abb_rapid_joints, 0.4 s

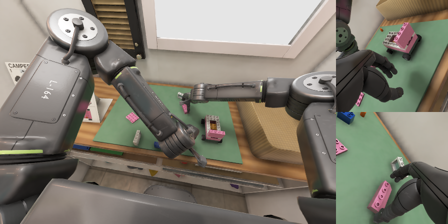R joints 97 22 -119 94 55 -45 73, 577 -29 49, 0 -1 -100, 94 34 0, 75, tips 13 -5 105, 20 83 106, 5 83 106, -8 34 56, -18 33 50. L joints 113 8 -117 137 48 -69 116, 329 -48 107, 0 0 -100, -89 46 0, 28, tips 13 -19 104, 20 -59 105, 6 -60 105, -8 -34 56, -18 -32 50. Torso joints 674. Base. Head 8 51. Camera 129 11 538, 62 9 -78, 15 -99 0
T_ROB_R: MoveAbsJ [97.0,22.4,-119.2,93.6,54.8,-44.5,73.1], vmax, fine, tool0;
T_ROB_R: g_MoveTo 75.1;
T_ROB_R: Set_thumb [12.8,-4.5,104.6];
T_ROB_R: Set_index [20.1,83.5,105.7];
T_ROB_R: Set_middle [5.5,82.9,105.6];
T_ROB_R: Set_ring [-8.4,33.8,55.8];
T_ROB_R: Set_little [-17.9,32.8,50.3];
T_ROB_L: MoveAbsJ [112.6,8.1,-117.4,137.3,48.4,-68.7,115.7], vmax, fine, tool0;
T_ROB_L: g_MoveTo 27.7;
T_ROB_L: Set_thumb [12.7,-19.1,104.2];
T_ROB_L: Set_index [19.5,-59.2,105.3];
T_ROB_L: Set_middle [5.7,-59.7,104.8];
T_ROB_L: Set_ring [-8.0,-33.9,55.8];
T_ROB_L: Set_little [-17.5,-32.4,49.8];
Set_torso [674.5];
Set_base [0.0,0.0,0.0];
Set_head [8.5,51.3];

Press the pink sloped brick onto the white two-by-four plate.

T_ROB_R: MoveAbsJ [94.5,21.4,-120.6,91.7,51.7,-42.7,75.0], vmax, fine, tool0;
T_ROB_R: g_MoveTo 66.1;
T_ROB_R: Set_thumb [12.9,0.7,104.7];
T_ROB_R: Set_index [20.1,79.5,105.7];
T_ROB_R: Set_middle [5.5,78.9,105.7];
T_ROB_R: Set_ring [-8.5,34.4,55.4];
T_ROB_R: Set_little [-17.2,32.8,49.9];
T_ROB_L: MoveAbsJ [112.4,8.0,-117.6,137.3,48.1,-68.8,115.9], vmax, fine, tool0;
T_ROB_L: g_MoveTo 27.6;
T_ROB_L: Set_thumb [12.7,-18.8,104.2];
T_ROB_L: Set_index [19.5,-59.3,105.3];
T_ROB_L: Set_middle [5.7,-59.6,104.8];
T_ROB_L: Set_ring [-8.0,-33.9,55.9];
T_ROB_L: Set_little [-17.3,-32.3,49.8];
Set_torso [675.9];
Set_head [8.4,51.3];
